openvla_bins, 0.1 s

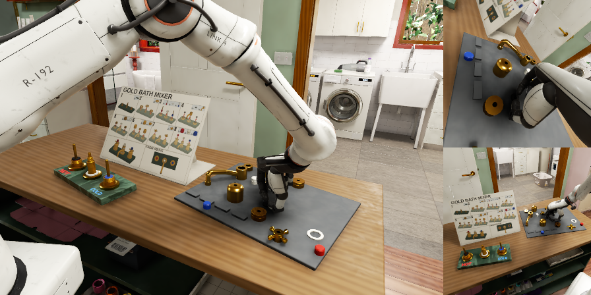R 137 166 838, -2 92 39, -27 -38 88, 7, tips 24 45 155, 25 85 157, 9 63 93, -14 59 83, -31 58 76. Base. Camera 464, 2 -93 -36

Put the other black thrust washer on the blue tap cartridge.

127 122 125 128 128 128 0 128 128 128 128 128 128 128 128 127 128 128 127 128 129 126 128 128 128
